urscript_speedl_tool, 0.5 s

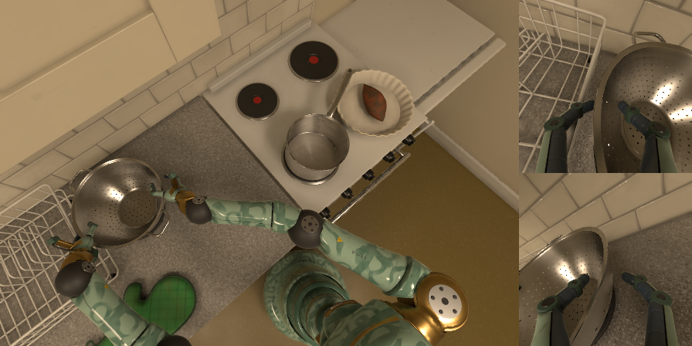R -285 635 183, -77 37 52, 63 41 65, 32, tips 0 -22 96, 0 21 96. L -462 632 53, -49 63 60, 69 -15 71, 21, tips 0 18 96, 0 -14 95. Camera 761, -2 95 31, 100 2 0

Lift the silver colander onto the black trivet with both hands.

speedl(in_tool([0.003, -0.003, -0.001, 0.00, 0.00, 0.00]), a=5) # right
rq_move(155) # right
set_thumb([0.000, 0.000, 0.000]) # right
set_index([0.000, 0.000, 0.000]) # right
speedl(in_tool([0.003, 0.001, -0.004, 0.00, 0.00, 0.00]), a=5) # left
rq_move(137) # left
set_thumb([0.000, 0.000, 0.000]) # left
set_index([0.000, -0.005, 0.001]) # left
